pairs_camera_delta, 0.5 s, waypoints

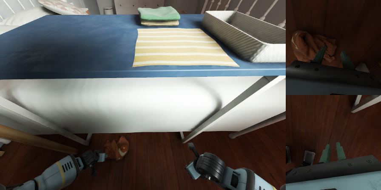R 263 395 531, 1 59 81, 87 -40 28, 20. L -309 467 728, 4 47 88, -100 4 3, 50. Base. Head 0 52. Camera 933, 0 -62 -78

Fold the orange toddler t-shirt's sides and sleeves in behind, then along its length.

R: position x=+0 y=+0 z=+0 | L: position x=+2 y=-11 z=+42 rotation rx=+1.1 ry=+3.9 rz=-2.4 | base forward=+0 left=+0 turn_left=+0.0
